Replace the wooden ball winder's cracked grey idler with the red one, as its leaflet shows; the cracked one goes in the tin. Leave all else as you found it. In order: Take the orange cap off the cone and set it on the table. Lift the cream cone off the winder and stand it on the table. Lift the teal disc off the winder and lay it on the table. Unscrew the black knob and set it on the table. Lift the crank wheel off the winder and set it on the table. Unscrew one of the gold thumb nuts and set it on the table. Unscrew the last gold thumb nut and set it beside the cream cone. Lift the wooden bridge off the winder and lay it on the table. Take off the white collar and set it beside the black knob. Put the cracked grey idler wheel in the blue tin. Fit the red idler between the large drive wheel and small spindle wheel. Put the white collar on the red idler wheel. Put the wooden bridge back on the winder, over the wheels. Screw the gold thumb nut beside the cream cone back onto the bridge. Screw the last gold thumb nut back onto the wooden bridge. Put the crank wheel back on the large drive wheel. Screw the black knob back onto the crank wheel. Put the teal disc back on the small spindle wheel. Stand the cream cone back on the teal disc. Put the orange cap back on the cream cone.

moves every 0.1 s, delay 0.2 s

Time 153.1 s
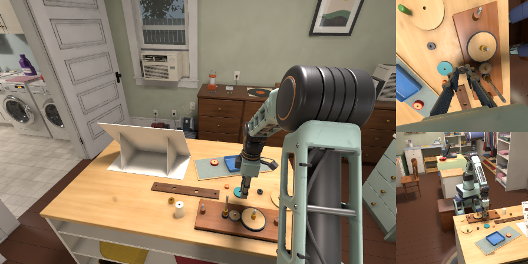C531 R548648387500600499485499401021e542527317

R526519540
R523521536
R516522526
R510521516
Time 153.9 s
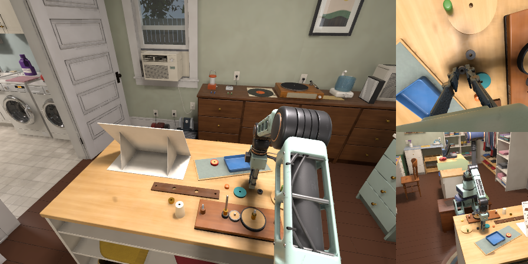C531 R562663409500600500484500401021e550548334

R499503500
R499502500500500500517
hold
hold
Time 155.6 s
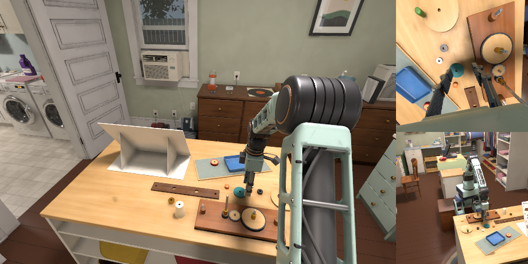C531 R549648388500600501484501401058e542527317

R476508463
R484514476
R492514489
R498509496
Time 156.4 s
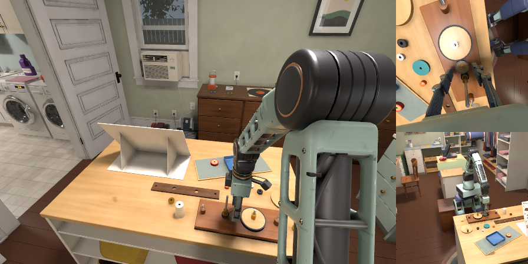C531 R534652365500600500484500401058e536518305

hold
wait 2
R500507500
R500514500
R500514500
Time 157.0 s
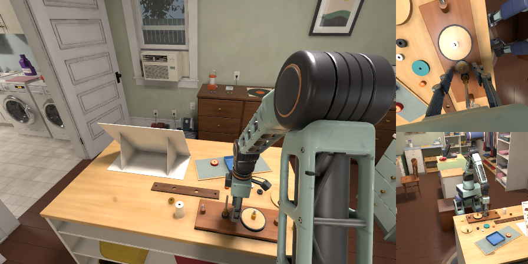C531 R534653365500600500484500401058e536518306

R500509499
R500504499
R500502500
R500501500
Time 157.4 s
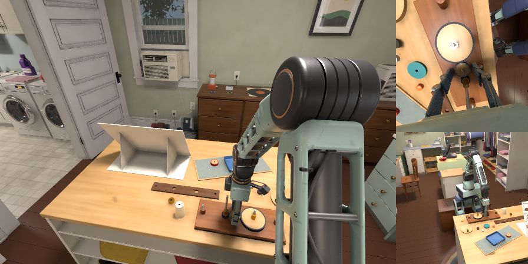C531 R534658365500600500484500401058e536521309

hold
R500500500500500500473
hold
hold
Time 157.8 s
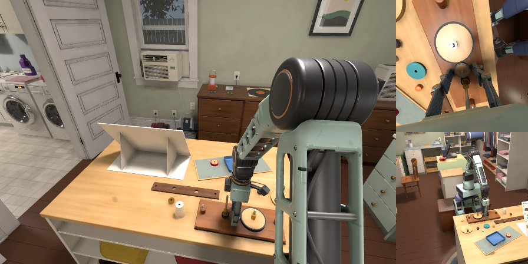C531 R534658365500600500484500401058e536521310

hold
hold
hold
hold
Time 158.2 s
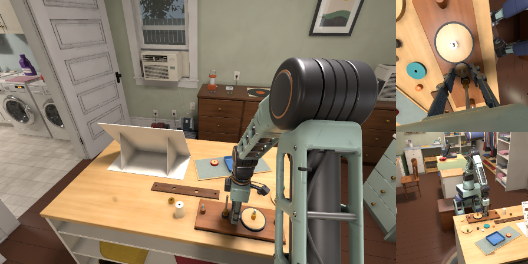C531 R534658365500600500484500401042e536521310

hold
R500493500
R500484500
R500474500
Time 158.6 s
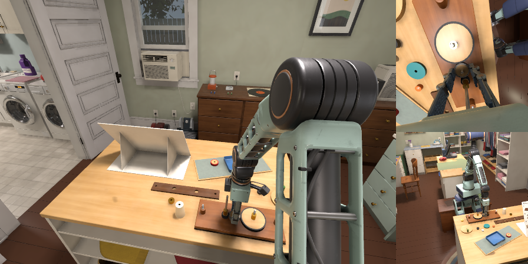C531 R534657365500600500484500401042e536520309

R501468502500499500500
R503468511500493499500
R505472523499486498500
R508479537499478497500
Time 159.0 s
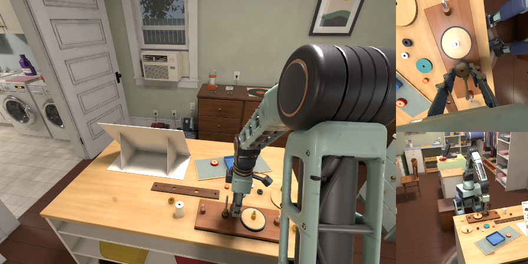C531 R535646366500600501486501401042e536516303

R511486547500472496500
R512491552502469496500e511518527
R512494554502468496500
R513497553503468496500
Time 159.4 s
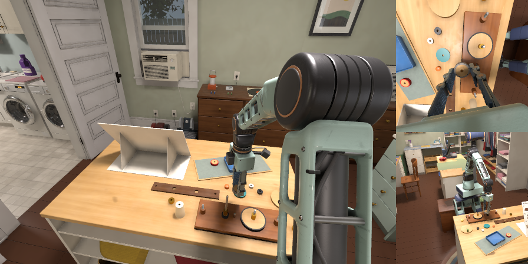C531 R539637383505600501522499402042e537519307

R512499553504468497500
R512502553504468497500
R512504555505467497500
R511507554505468497500
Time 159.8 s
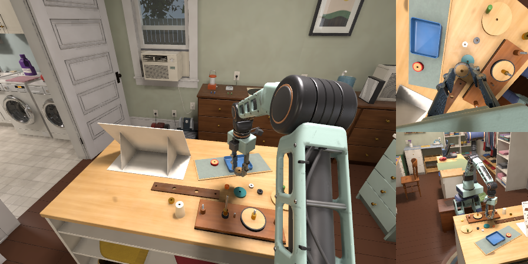C531 R545636410509599508570500428042e543533323

R511509553506468498500
R511514551506470499500
R510518547505472499500
R507521535504480499500
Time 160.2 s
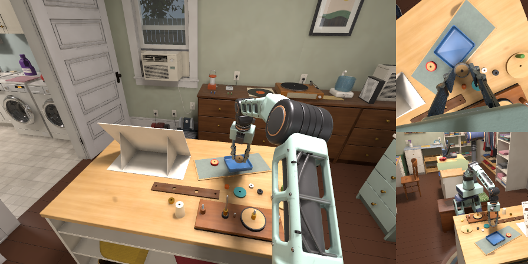C531 R549639430506598516593500464042e547544332

R503521520504489500500
R500515509503495500500
R500509502
R499506500
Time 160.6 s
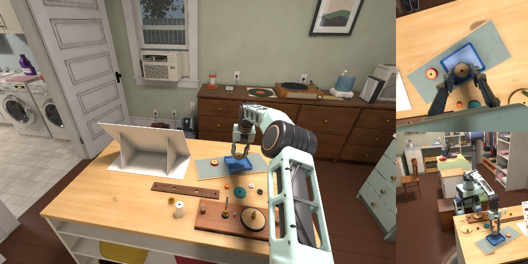C531 R552648443502598522599500489042e551562341

R500504500
hold
hold
hold
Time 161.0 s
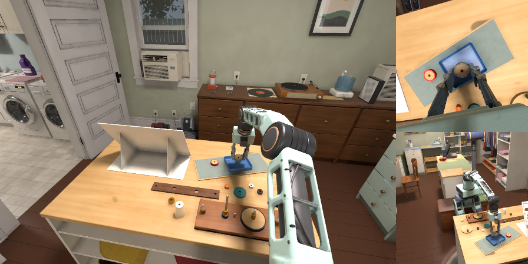C531 R552650443502597522599500489042e551562342

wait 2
R501512501
R502523502
R501523502
R500514501
R500508499
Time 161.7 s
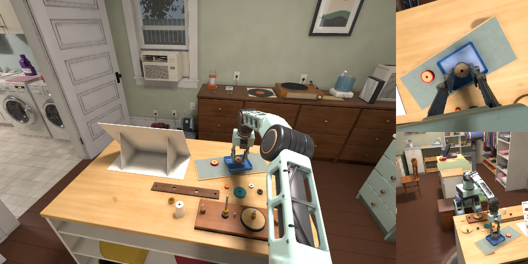C531 R552655443502598522599500489042e551565343

R500506500
R501503500
R500503500500500500510
R500504500500500500508
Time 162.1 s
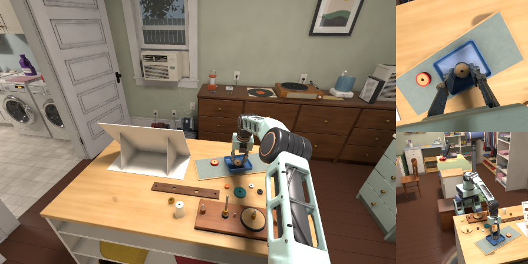C531 R552659444502597522599500489042e551567344

hold
hold
hold
hold
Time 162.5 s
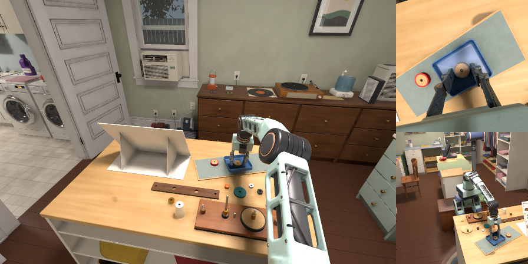C531 R552660443502597522599500489050e551568343

R501486500
R499472500500499500503
R490469500500498500503
R479475502500497500503
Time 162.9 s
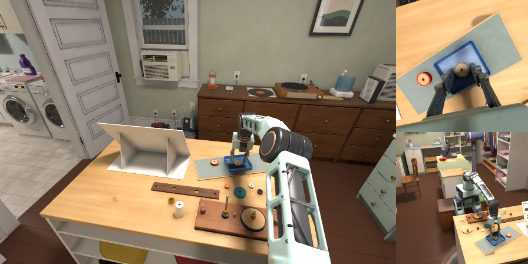C531 R552656443502597523599500490050e551567343

R465483504501495499503e488493500
R454490504501493499500e483496501
R450499504501493500500
R452505504501493500500
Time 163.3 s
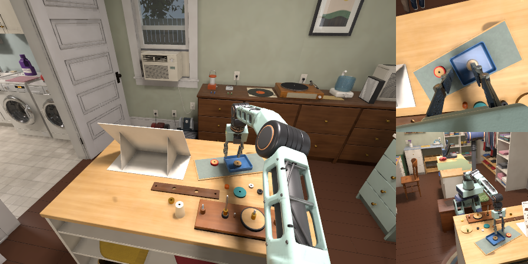C531 R541646444501597524600500496053e547561342

R465511503501495500500
R478513502500497501500
R491512501500498501500
R497509500
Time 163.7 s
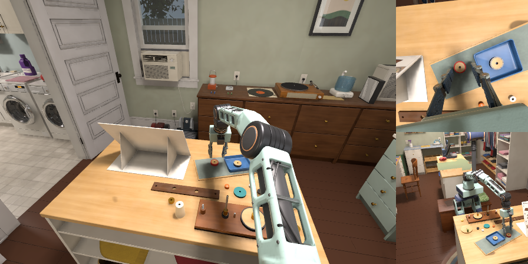C531 R523649446499597525600499505053e539563344

R499505500
R500504500
hold
hold
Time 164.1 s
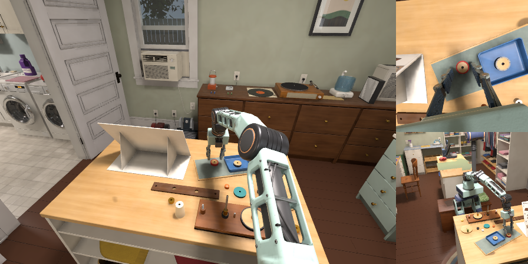C531 R521653446498597525600500506053e538565345

hold
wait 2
R500509503
R500517505
R500518504
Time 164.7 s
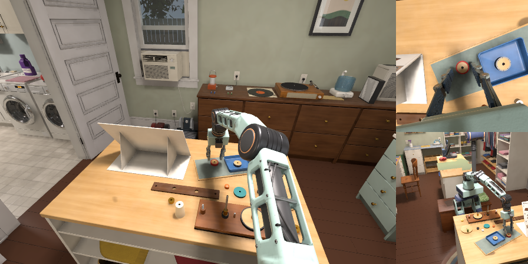C531 R521653446498597525600500506053e537566345

R500511502
R500507500
R500505500
hold
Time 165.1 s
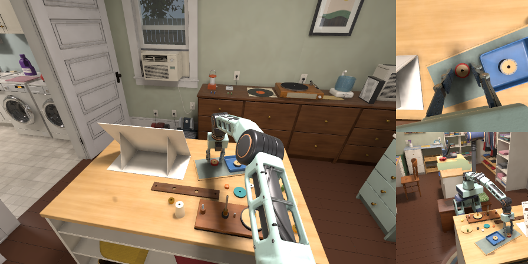C531 R521659447498597524600500506053e537570346

R500502500
R500501500500500500477
hold
hold
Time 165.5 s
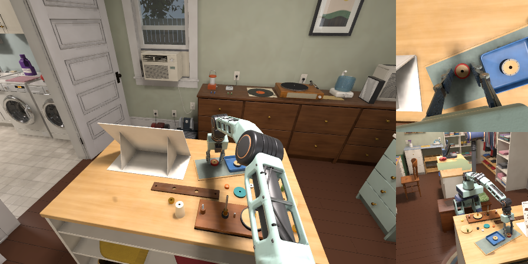C531 R521661447498597525600500506053e537571347

hold
hold
hold
hold
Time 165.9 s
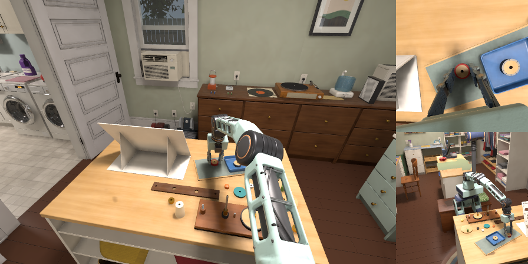C531 R521661447498597525600500506042e537571347

hold
R500494500
R501486499
R501473493500497500500
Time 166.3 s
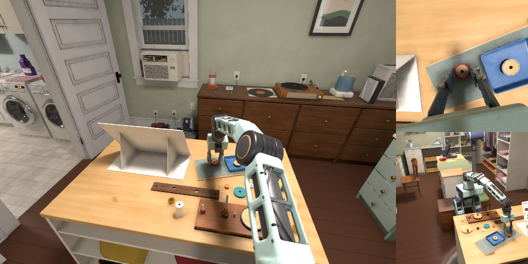C531 R521661447498597525600500506041e537571347

R502462486500494500500
R504457475500489500500
R506460465499484500500
R506466459499480500500
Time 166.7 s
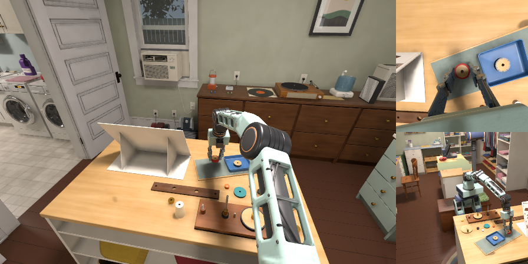C531 R521650444497597525599500510041e539561343

R507471456499479500500e528462467
R507474452499477501500
R508477450498476501500
R508482449498476500500
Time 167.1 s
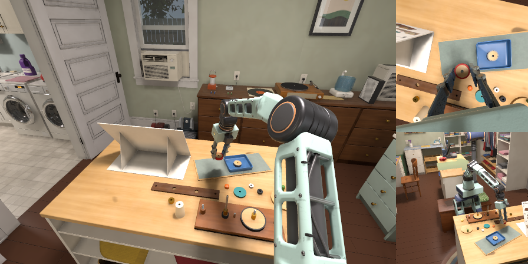C531 R524635427492597525593499537041e550541329

R508486449499476500500
R508488447499475501500
R509491446498474501500
R509497446498474500500
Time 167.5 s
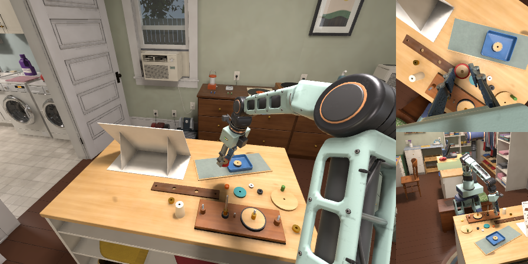C531 R528627405484597520574498568041e560528312

R508503447499474500500e517491469
R507512449499475501500
R508521453499478501500
R506534464499483501500
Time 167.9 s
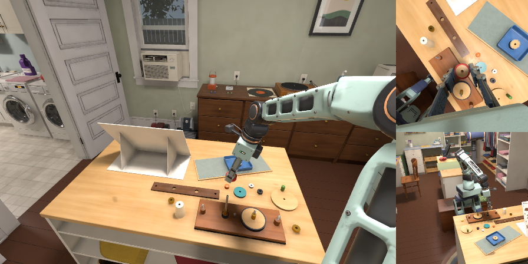C531 R532625381479597512542498591041e566521296

R503542477499489500500
R501540490499494500500
R500531497
R500521499
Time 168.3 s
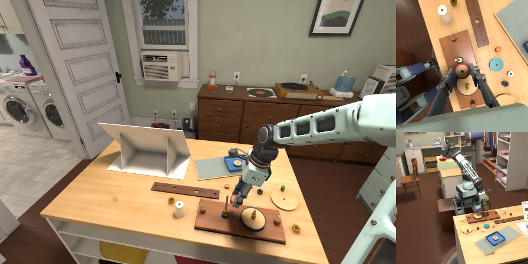C531 R535639366476597505518500598041e573523293

R500513500
R500508500
R501505500
hold
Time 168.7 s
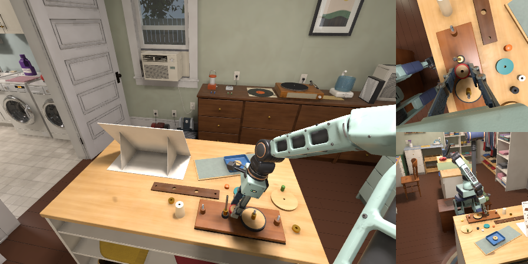C531 R535650365476597504516500599041e576527298

R500501500
hold
hold
hold
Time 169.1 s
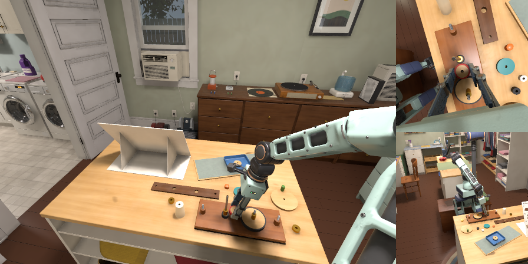C531 R535651365476597504516500599041e576528299

R500501500
R501503500
R501504500
R500505500
R500505500
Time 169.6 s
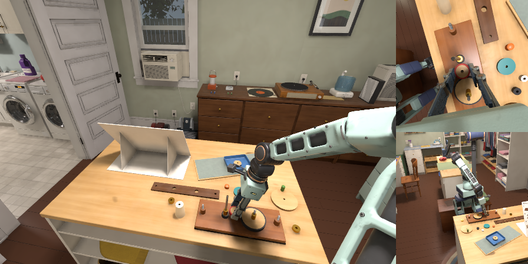C531 R535652365476597504516500599041e576528299

R500505500
R499506500
R499505500
R499505500
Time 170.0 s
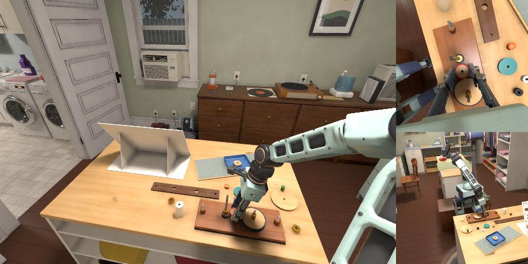C531 R535654365476597504516500599041e577529300

R499506500
R500499500
hold
hold
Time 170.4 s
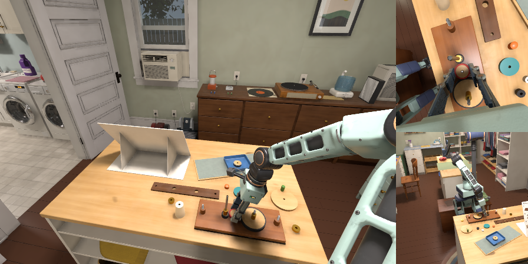C531 R535656365476597504516500599041e577530301

hold
hold
hold
R499498500
R499497500
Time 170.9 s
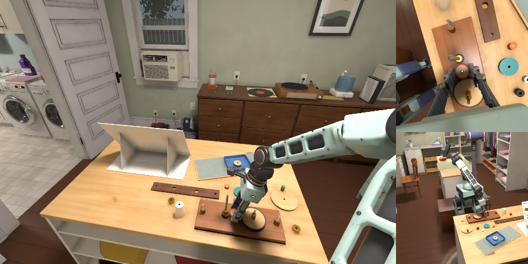C531 R535655365476597504516500599041e577529301

hold
hold
R499499500
hold
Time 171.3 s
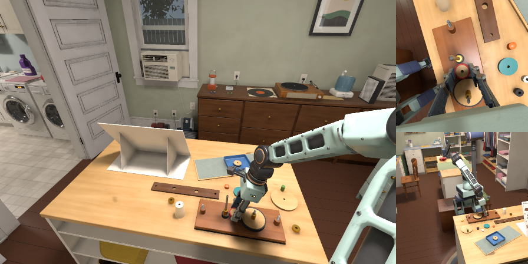C531 R535655365476597504516500599041e576529301

hold
R500499500
R501499500
R502500500
R502503500
R500503500
R499502500
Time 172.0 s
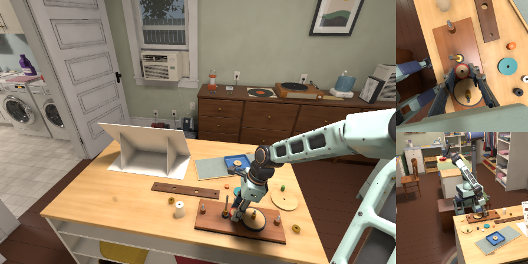C531 R536654365475597504516500599041e577529300

R498501500
R497500500
R496500501
hold
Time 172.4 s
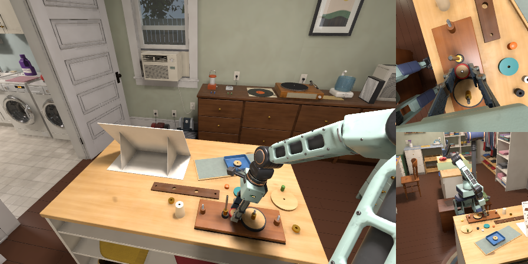C531 R535655365476597504516500599041e577529301

R497501501
R499501500
R499502500
R499504500
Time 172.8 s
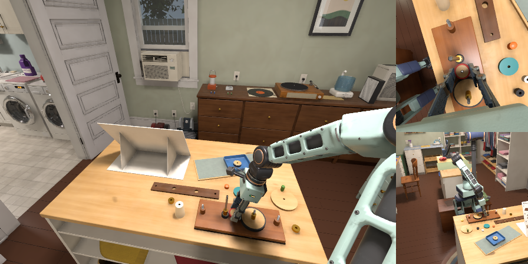C531 R535655365476597504516500599041e576529302

R499505500
R499506500
R499505500
R499505500
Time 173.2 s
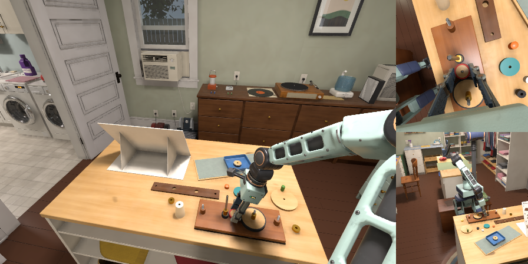C531 R535657365475597504516500599041e577530302

hold
R499502500
hold
hold
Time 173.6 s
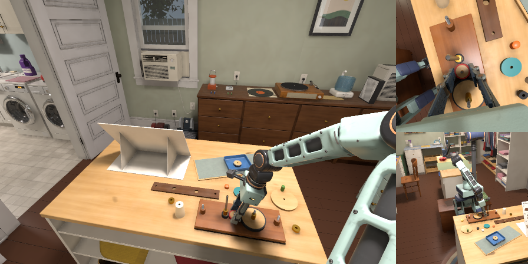C531 R535658365476597504516500599041e577531303

R499501500500500500511
hold
hold
hold
hold
